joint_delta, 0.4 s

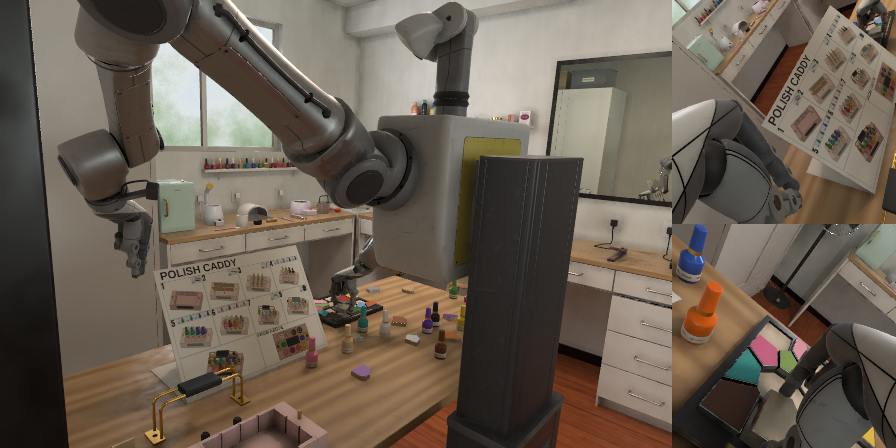R joints 61 60 -115 114 -3 -51 118, 539 -238 46, 2 1 -100, 100 8 2, 29, tips 13 18 134, 16 78 136, 7 48 68, -12 46 60. L joints 33 125 -53 134 133 -23 -40, 406 453 330, 2 -2 -100, -75 66 -3, 0, tips 17 -41 133, 20 -54 135, 7 -47 74, -11 -44 65. Torso joints 842. Base. Camera -406 760 579, 69 -70 -19, -71 -71 3

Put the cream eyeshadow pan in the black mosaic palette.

R499503500500499502500485t500515498i501486497m500500500 Lt501496499i499497500m500500500r500500500 B500500500
